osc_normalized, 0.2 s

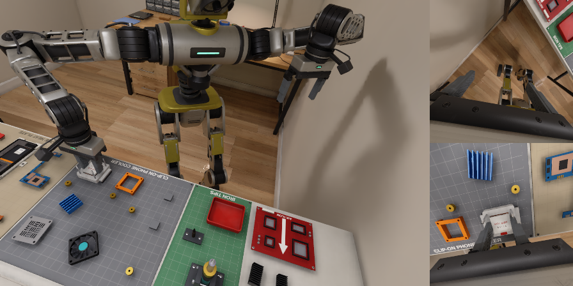R 273 -396 37, 0 0 -100, -56 -83 0, 39. L 319 231 260, 0 0 -100, -1 -100 0, 110. Base. Camera 741 -228 571, -64 31 -70, 32 94 13

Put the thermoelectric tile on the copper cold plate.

[-0.001, 0.001, -0.014, 0.000, 0.000, 0.000, 0.46, 0.000, 0.000, 0.000, 0.000, 0.000, 0.000, -1.00, 0.000, 0.000, 0.000]
